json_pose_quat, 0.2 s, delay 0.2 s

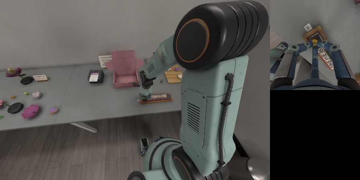R 376 94 63, -1 -1 -100, 48 -88 1, 12, tips 0 -14 147, 12 7 147, -12 7 147. Base. Head -6 57. Camera 41 203 700, 54 -5 -84, -10 -100 0
{"arm": {"position": [0.376, 0.094, 0.063], "rotation": [0.004, 0.969, 0.248, -0.004], "gripper": 0.012, "thumb": [0.000, -0.014, 0.147], "index": [0.012, 0.007, 0.147], "middle": [-0.012, 0.007, 0.147]}, "base": [0.000, 0.000, 0.000], "head": [-0.098, 1.002]}

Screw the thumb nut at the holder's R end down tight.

{"arm": {"position": [0.377, 0.095, 0.046], "gripper": 0.013, "index": [0.013, 0.007, 0.147], "middle": [-0.013, 0.008, 0.147]}}
